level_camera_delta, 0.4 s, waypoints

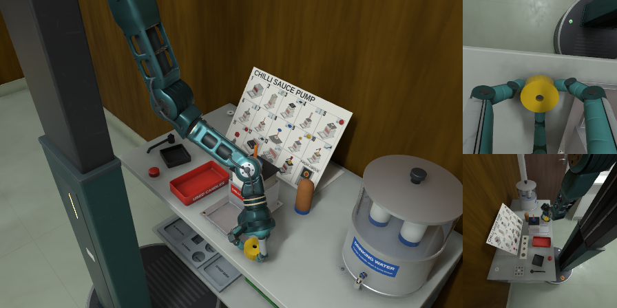R 70 889 694, 0 100 0, -31 0 95, 54, tips 0 -35 152, 30 17 152, -31 18 152. Base. Camera 907, 0 62 78, 100 -1 0

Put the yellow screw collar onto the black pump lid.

R500490500500500500484t500531486i463479478m537478479
